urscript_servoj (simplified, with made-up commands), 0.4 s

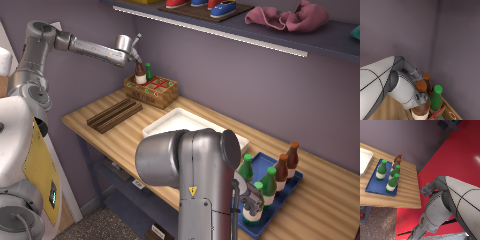R joints 55 78 -16 125 -101 100 -127, 482 -276 1216, 0 0 -100, 100 0 0, 104, tips 9 -10 133, 25 112 135, 7 113 135, -11 113 131. L joints 40 104 -65 98 46 -64 154, 542 806 1098, 54 22 -81, 35 -94 -2, 19, tips 15 -32 134, 25 -66 135, 6 -69 135, -11 -46 60. Torso joints 768. Base. Camera 302 -557 1694, 26 76 -60, 94 -34 -2
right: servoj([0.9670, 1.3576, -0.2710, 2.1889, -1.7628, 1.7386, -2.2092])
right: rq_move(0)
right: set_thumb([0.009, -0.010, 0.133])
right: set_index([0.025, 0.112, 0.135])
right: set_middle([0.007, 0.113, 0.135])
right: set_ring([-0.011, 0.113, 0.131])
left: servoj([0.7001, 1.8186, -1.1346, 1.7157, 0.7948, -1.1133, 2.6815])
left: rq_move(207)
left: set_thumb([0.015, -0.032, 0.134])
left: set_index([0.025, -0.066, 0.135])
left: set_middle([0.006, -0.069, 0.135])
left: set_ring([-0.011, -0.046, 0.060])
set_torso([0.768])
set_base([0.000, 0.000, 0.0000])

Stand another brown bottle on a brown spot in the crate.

right: servoj([0.9629, 1.3611, -0.2670, 2.1902, -1.7605, 1.7361, -2.2101])
left: servoj([0.6624, 1.7585, -1.2000, 1.6903, 0.7080, -1.0676, 2.7837])
left: rq_move(243)
left: set_thumb([0.014, -0.057, 0.125])
left: set_index([0.024, -0.055, 0.131])
left: set_middle([0.006, -0.057, 0.131])
set_base([0.000, 0.000, -0.0002])
